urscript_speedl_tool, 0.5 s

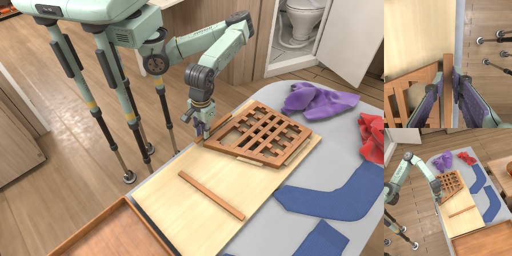R -16 677 594, 0 100 0, -68 0 73, 17. Camera 735, -6 74 67, 100 9 0

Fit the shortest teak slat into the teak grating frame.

speedl(in_tool([-0.106, -0.192, -0.045, 0.00, -0.01, 0.00]), a=5)
rq_move(255)
